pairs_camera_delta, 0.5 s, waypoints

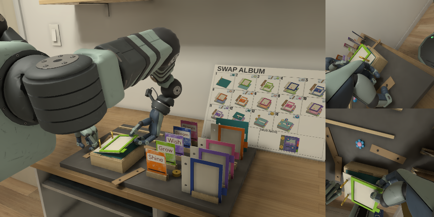R -95 92 894, -85 42 -31, 32 89 32, 6, tips 13 30 104, 18 48 105, 4 49 105, -11 45 101. L -254 139 929, 5 93 36, -85 -15 50, 14, tips 14 -20 91, 14 -58 91, 5 -36 62, -8 -34 55. Base. Camera 470, -3 -94 -33

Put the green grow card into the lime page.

R: position x=+6 y=-5 z=+2 grip=+6 thumb thumb_x=+0 thumb_y=-3 thumb_z=+1 index index_x=+0 index_y=+4 index_z=+0 middle middle_x=-1 middle_y=+4 middle_z=+1 ring ring_x=+0 ring_y=+7 ring_z=+1 | L: position x=-2 y=+12 z=-2 rotation rx=+0.0 ry=+2.8 rz=+1.0 grip=+1 thumb thumb_x=+1 thumb_y=+0 thumb_z=+0 index index_x=+0 index_y=-1 index_z=+1 middle middle_x=+1 middle_y=+0 middle_z=+0 ring ring_x=+0 ring_y=+0 ring_z=+1 | base forward=+0 left=+0 turn_left=+0.0
